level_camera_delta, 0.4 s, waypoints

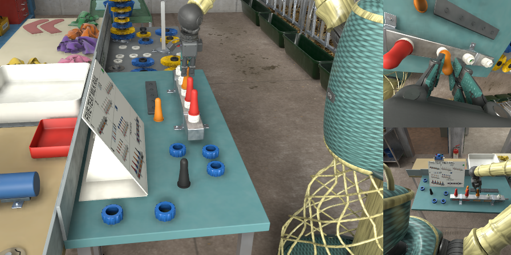R -8 541 1395, -4 95 31, -13 -31 94, 21. Base. Camera 717, 1 50 87, 100 -2 0

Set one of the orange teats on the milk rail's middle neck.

R499502511475500497499 B500500500
